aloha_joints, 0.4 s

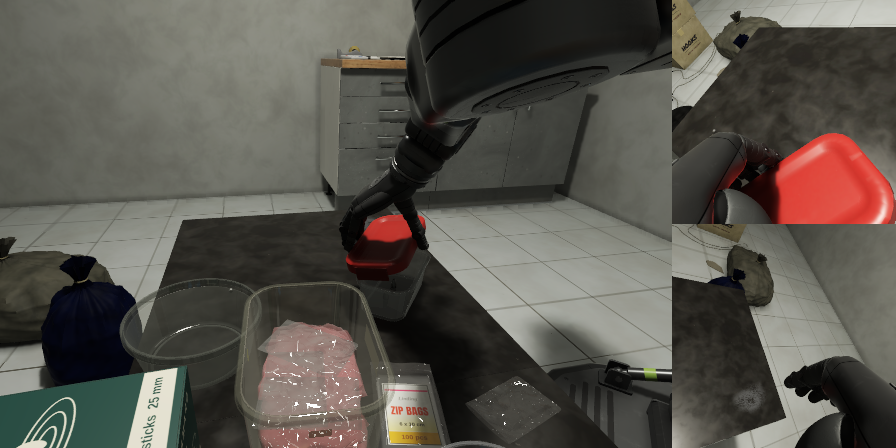R joints 124 30 -82 127 -108 99 -85, 465 -51 849, 0 0 -100, 100 0 0, 96, tips 15 -12 123, 21 106 124, 4 106 125, -13 107 122, -28 104 102. L joints 102 54 -108 121 42 -59 96, 506 166 603, -12 -23 -97, -98 -12 15, 96, tips 16 11 123, 21 -103 125, 4 -99 126, -13 -99 122, -28 -96 107. Torso joints 87. Camera 272 701 875, 49 -78 -39, -84 -54 2
[1.777, 0.935, -1.888, 2.113, 0.737, -1.023, 1.672, 1.00, 0.016, 0.011, 0.123, 0.021, -0.103, 0.125, 0.004, -0.099, 0.126, -0.013, -0.099, 0.122, -0.028, -0.096, 0.107, 2.162, 0.515, -1.424, 2.219, -1.876, 1.731, -1.489, 1.00, 0.015, -0.012, 0.123, 0.021, 0.106, 0.124, 0.004, 0.106, 0.125, -0.013, 0.107, 0.122, -0.028, 0.104, 0.102, 0.087]

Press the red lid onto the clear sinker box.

[1.759, 0.955, -1.893, 2.137, 0.713, -1.026, 1.682, 0.87, 0.014, -0.002, 0.126, 0.021, -0.097, 0.127, 0.004, -0.095, 0.126, -0.013, -0.097, 0.123, -0.029, -0.097, 0.106, 2.161, 0.515, -1.426, 2.218, -1.878, 1.731, -1.490, 1.00, 0.015, -0.012, 0.123, 0.021, 0.106, 0.124, 0.004, 0.106, 0.125, -0.013, 0.107, 0.122, -0.028, 0.104, 0.102, 0.087]
